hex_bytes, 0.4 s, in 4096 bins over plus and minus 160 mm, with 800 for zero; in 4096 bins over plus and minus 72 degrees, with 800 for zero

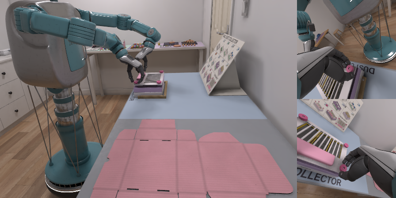R -84 324 1032, 0 100 0, 91 0 -41, 27, tips 15 25 124, 24 67 126, 7 67 125. L -59 323 1229, 0 100 0, 71 -1 71, 27, tips 15 -25 124, 24 -67 126, 5 -67 125. Base. Camera 418, -2 39 92, 100 6 0

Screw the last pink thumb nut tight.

8057FA7FD8098033C2B088008008008008118008008117FE8048007FB8037FF3DCB308008008008007EB8008087DB80B800800800
